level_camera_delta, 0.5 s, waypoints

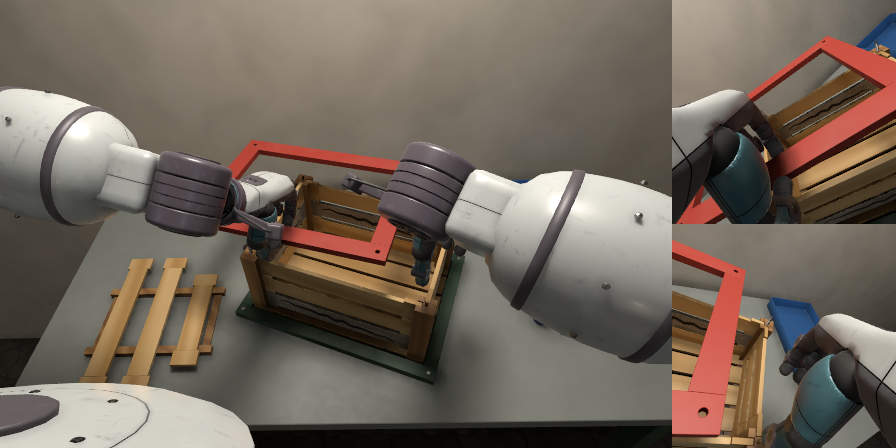R 142 516 434, -1 100 -1, 65 1 76, 67, tips 21 15 154, 30 102 155, 6 103 155. L -112 520 492, 4 99 11, -31 11 -94, 13, tips 24 -35 132, 26 -81 137, 9 -56 78. Base. Camera 764, -2 71 71, 100 3 0

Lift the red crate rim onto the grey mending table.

R436508511500486500471t500513500i500484500m500483500 L362499547502488500487t501490498i503516491m500500500 B500500500
